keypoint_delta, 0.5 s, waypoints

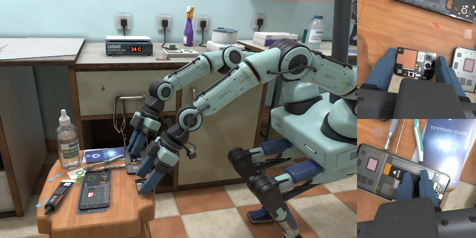R -136 472 811, -39 85 -35, -69 -2 73, 13. L -80 473 643, -54 83 -15, -27 0 96, 65. Camera 984, 1 40 92, 100 -4 0

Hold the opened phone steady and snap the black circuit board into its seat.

R500504500501500500501500500 L492503450566498587450498613
